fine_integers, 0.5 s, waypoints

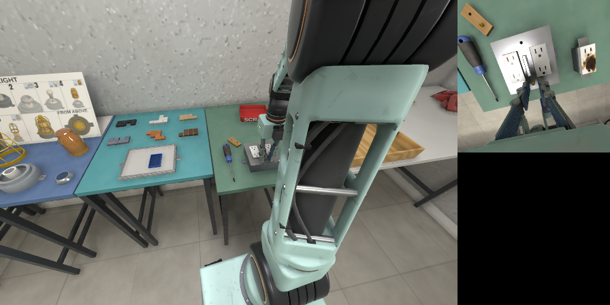R 387 -146 72, 0 0 -100, -9 -100 0, 22. Base. Camera -2 114 549, 68 -18 -71, -26 -97 0
38737,-14592,7236,31342,-1436,-41,2228,0,0,0

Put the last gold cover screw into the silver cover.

43768,-12661,11449,31341,-1434,-11,2231,0,-1,0
